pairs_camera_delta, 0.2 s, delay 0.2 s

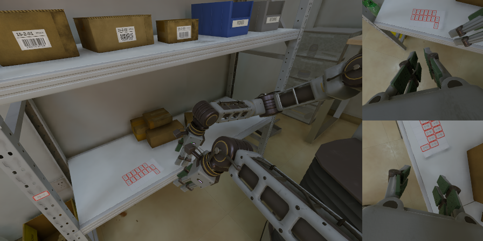R 1 152 723, -37 77 52, -2 -57 82, 66. L 8 202 559, -49 54 68, 39 -57 73, 19. Camera 607, -3 -84 -55

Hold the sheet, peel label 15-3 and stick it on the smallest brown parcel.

R: position x=-95 y=+10 z=-10 rotation rx=-0.2 ry=-2.5 rz=+6.6 grip=-14 | L: position x=-68 y=+13 z=+45 rotation rx=+3.8 ry=+1.2 rz=+15.3 grip=-19
